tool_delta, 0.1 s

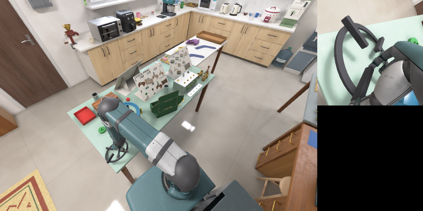R -277 975 389, 34 94 3, -90 32 30, 48, tips 16 4 125, 17 88 125, 7 45 62. Base. Camera 1063, 0 76 66, 100 0 0

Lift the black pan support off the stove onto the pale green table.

R504498522484494503485t502531497i501468495m500500500
